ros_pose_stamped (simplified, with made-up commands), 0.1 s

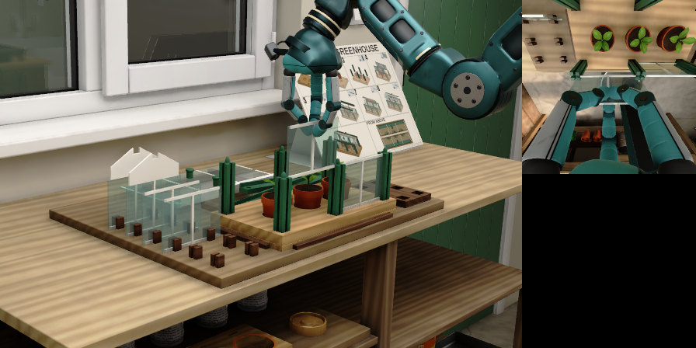R 506 -208 1109, -4 1 -100, -94 -33 3, 0, tips 0 -6 151, 6 3 151, -9 5 152. Base. Camera 534 1150 1380, 4 -97 -25, -100 -5 3
pose: {position: {x: 0.5059, y: -0.2078, z: 1.1088}, orientation: {x: 0.815, y: -0.580, z: -0.018, w: 0.006}}
gripper: {position: 0.0000}
thumb: {thumb_x: 0.0000, thumb_y: -0.0063, thumb_z: 0.1512}
index: {index_x: 0.0056, index_y: 0.0033, index_z: 0.1514}
middle: {middle_x: -0.0092, middle_y: 0.0053, middle_z: 0.1518}
base: {forward: 0.0000, left: 0.0000, turn_left: 0.000}

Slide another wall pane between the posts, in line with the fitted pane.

pose: {position: {x: 0.5058, y: -0.2078, z: 1.1067}, orientation: {x: 0.815, y: -0.580, z: -0.018, w: 0.006}}
gripper: {position: 0.0180}
thumb: {thumb_x: 0.0000, thumb_y: 0.0124, thumb_z: 0.1395}
index: {index_x: -0.0190, index_y: -0.0105, index_z: 0.1324}
middle: {middle_x: 0.0159, middle_y: -0.0092, middle_z: 0.1325}
base: {forward: 0.0002, left: 0.0000, turn_left: 0.000}
